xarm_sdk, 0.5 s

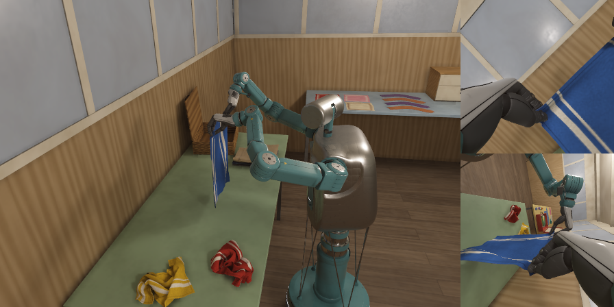R 600 -167 459, 55 14 -82, -19 98 4, 0, tips 10 46 123, 20 38 120, 5 57 128. L 613 74 459, 58 -3 -82, -82 4 -58, 0, tips 17 -38 125, 22 -51 126, 5 -43 123. Base. Camera 270 1487 1040, 16 -89 -43, -99 -17 -3
right.set_servo_cartesian([599.7, -166.7, 458.9, 177.2, 34.6, -170.9])
right.set_gripper_position(0)
right.move_thumb(10.0, 46.2, 122.8)
right.move_index(19.8, 38.0, 120.3)
right.move_middle(4.8, 56.9, 128.3)
left.set_servo_cartesian([613.5, 73.6, 458.7, -144.8, 0.0, -93.1])
left.set_gripper_position(0)
left.move_thumb(16.8, -38.3, 125.1)
left.move_index(21.9, -51.1, 125.9)
left.move_middle(4.7, -43.1, 123.3)
base.move(0.0, 0.0, 0.0)

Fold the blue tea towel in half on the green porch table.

right.set_servo_cartesian([615.8, -167.6, 427.4, 177.2, 34.5, -170.9])
right.move_thumb(20.6, 80.2, 102.4)
right.move_index(18.3, 25.6, 112.7)
right.move_middle(4.9, 35.6, 116.9)
left.set_servo_cartesian([630.3, 72.9, 426.7, -144.8, 0.0, -93.6])
left.move_thumb(19.9, -77.8, 103.2)
left.move_index(17.3, -21.8, 110.3)
left.move_middle(5.2, -34.2, 116.9)
base.move(0.0, 0.2, 0.0)
